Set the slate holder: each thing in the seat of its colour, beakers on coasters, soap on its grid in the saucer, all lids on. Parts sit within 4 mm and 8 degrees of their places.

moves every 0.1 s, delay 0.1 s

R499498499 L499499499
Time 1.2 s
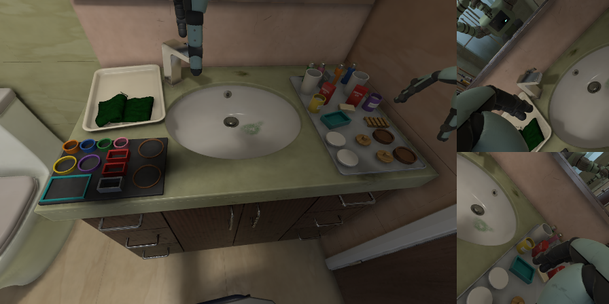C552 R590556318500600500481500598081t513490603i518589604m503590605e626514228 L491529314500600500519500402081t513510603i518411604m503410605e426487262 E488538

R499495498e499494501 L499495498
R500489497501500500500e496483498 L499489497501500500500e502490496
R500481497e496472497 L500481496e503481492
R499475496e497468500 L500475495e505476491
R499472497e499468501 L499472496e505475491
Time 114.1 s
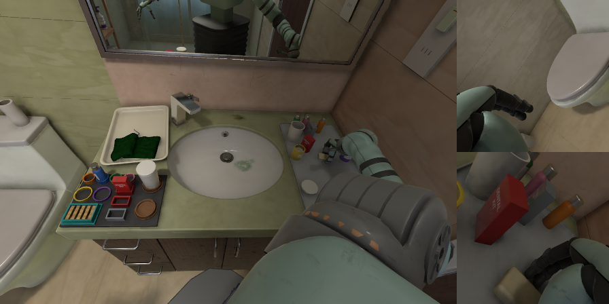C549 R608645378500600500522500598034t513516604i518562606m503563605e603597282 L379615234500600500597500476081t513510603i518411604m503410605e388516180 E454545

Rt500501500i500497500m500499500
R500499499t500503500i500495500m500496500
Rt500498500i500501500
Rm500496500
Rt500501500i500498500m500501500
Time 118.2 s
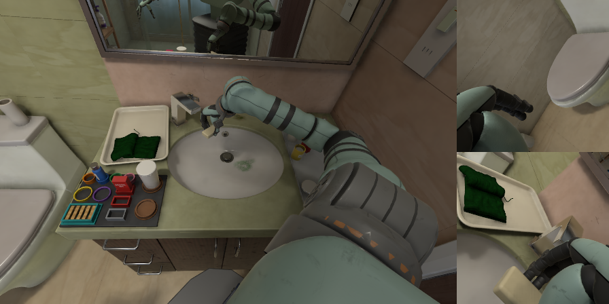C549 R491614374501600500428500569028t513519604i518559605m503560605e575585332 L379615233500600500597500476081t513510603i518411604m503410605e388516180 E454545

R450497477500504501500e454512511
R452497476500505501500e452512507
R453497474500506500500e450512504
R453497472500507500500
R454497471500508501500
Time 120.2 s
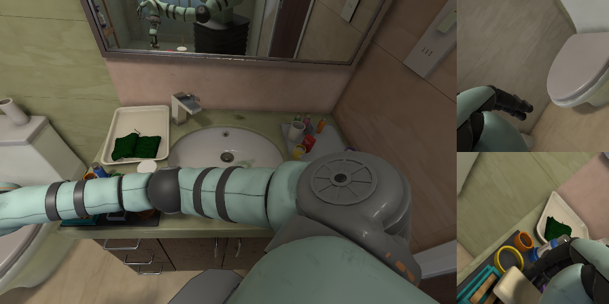C549 R404632313501600501497499600028t513519604i518559605m503560605e479587302 L380615234500600500597500476081t513510603i518411604m503410605e389516180 E454545

hold
R502499500
hold
hold
hold
R503499500
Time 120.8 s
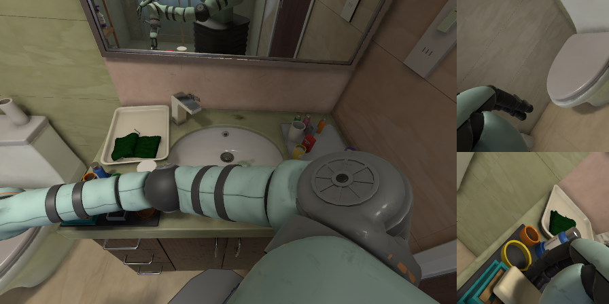C549 R404635313500600500499500600028t513519604i518559605m503560605e479586302 L380615233500600500597500476081t513510603i518411604m503410605e389516180 E454545

hold
R503498500
hold
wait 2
R502499500
R503501501500499500500
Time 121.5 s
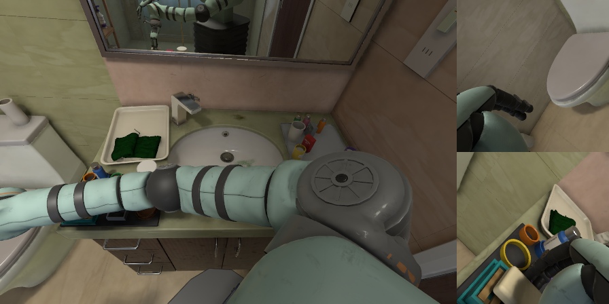C549 R404635313500600500499500600028t513519604i518559605m503560605e479587302 L380615233500600500597500476081t513510603i518411604m503410605e389516180 E454545

R505503501
R505503500e501498504
R503502500e499495503
R501502500e498496501
R501503500e498498499
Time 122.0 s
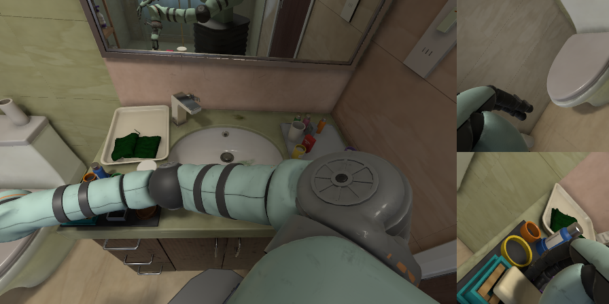C549 R405638313500600500498500600028t513519604i518559605m503560605e480587304 L380615233500600500597500476081t513510603i518411604m503410605e389516180 E454545

R502502500e499499499
hold
R502499500
hold
hold
Rt500504499i499496499
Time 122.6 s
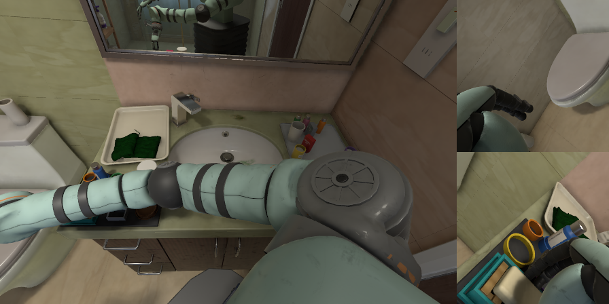C549 R405639313500600500498500600028t513519604i518559605m503560605e479586304 L380615233500600500597500476081t513510603i518411604m503410605e389516180 E454545

R502498500t500501500i500499500m500499500
Rt500499500i500501500m500501500
R502498500t500499500i500502500m500502500
R502497500t500498500i500503500m500503500
R501496500t500498500i500503500m500504500
R501491500t500497500i500503500m500504500
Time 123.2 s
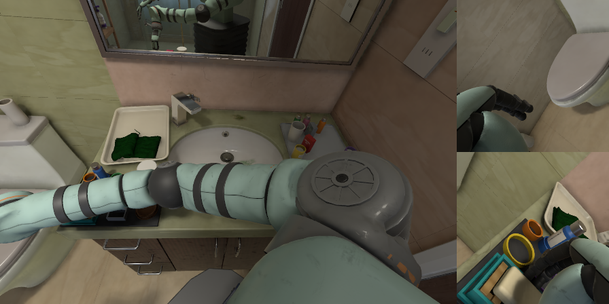C549 R405639313500600500498500600032t512516604i518561606m503561605e480587304 L380615233500600500597500476081t513510603i518411604m503410605e389516180 E454545

R502484500i500504500
R502479500
R502477500m500501500
R502484499
hold
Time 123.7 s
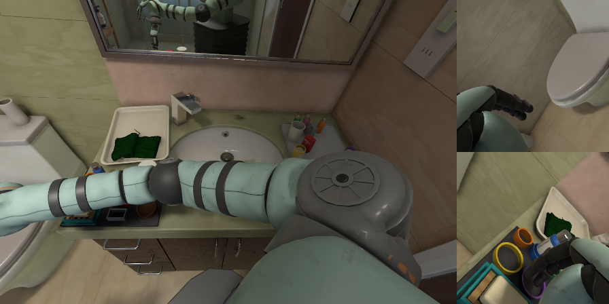C549 R405631313500600500498500600039t512514604i518565606m503565605e480586305 L380615233500600500597500476081t513510603i518411604m503410605e389516180 E454545

hold
hold
R501498500
Re501508491
Re502515484
Re502514483
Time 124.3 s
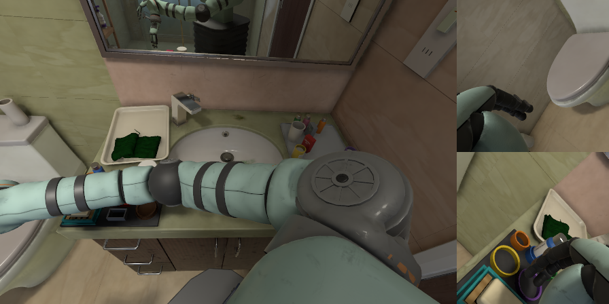C549 R405629313500600500498500600039t512514604i518566606m503566605e480587304 L380615233500600500597500476081t513510603i518411604m503410605e389516180 E454545

Re501509487
hold
R502499500
hold
hold
